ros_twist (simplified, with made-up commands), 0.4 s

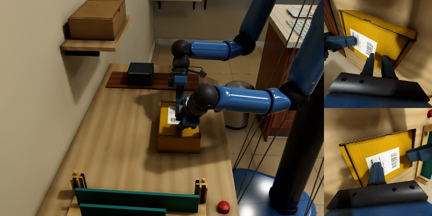R 495 58 89, 6 47 -88, 10 88 47, 0. L 507 180 102, 24 -51 -82, 10 86 -50, 24. Base. Camera 632 1013 755, -6 -82 -57, -100 7 0

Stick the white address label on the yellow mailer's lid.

right_twist: {linear: {x: 0.003, y: 0.032, z: 0.000}, angular: {x: 0.00, y: 0.00, z: 0.00}}
right_gripper: {position: 0.000}
left_twist: {linear: {x: 0.006, y: 0.047, z: -0.039}, angular: {x: -0.23, y: 0.11, z: -0.05}}
left_gripper: {position: 0.020}
cmd_vel: {linear: {x: 0.000, y: 0.000}, angular: {z: -0.003}}
